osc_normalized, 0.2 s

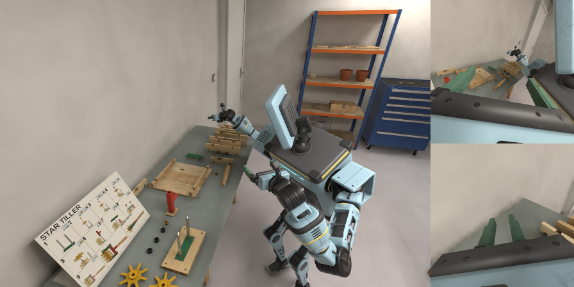R 157 -866 223, 25 -91 -34, -97 -23 -9, 28. L 454 69 407, -18 -98 -7, -98 19 -3, 110. Base. Camera 977 642 927, -43 -76 -48, -87 50 -1

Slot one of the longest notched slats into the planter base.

[-0.256, -0.017, -0.170, 0.078, 0.068, 0.129, 0.49, 0.000, 0.000, 0.000, 0.000, 0.000, 0.000, -1.00, 0.000, 0.000, 0.000]
